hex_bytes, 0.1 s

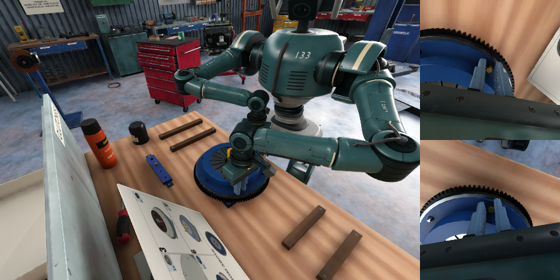R 151 504 598, 1 100 1, 92 -1 -38, 16. L 71 505 398, 0 100 -1, -79 -1 -62, 16. Base. Camera 593, -3 60 80, 100 5 0

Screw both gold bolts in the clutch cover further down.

7FE80E8007FA7FC9C3FFF7FD80E8007FD7FC9B6FFF800800800
